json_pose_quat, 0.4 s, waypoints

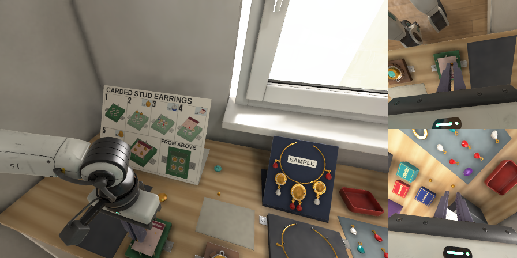R 253 -641 59, 1 -14 -99, 99 12 0, 21. L 349 105 59, -1 1 -100, 40 92 0, 7. Base. Camera 157 -10 516, 80 -9 -60, -11 -99 0
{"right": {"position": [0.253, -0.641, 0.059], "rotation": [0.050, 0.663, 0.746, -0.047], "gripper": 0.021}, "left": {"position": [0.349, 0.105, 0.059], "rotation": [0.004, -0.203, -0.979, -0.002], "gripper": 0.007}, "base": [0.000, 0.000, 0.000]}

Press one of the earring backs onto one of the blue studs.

{"left": {"position": [0.349, 0.105, 0.045], "rotation": [0.002, -0.204, -0.979, -0.002], "gripper": 0.000}}
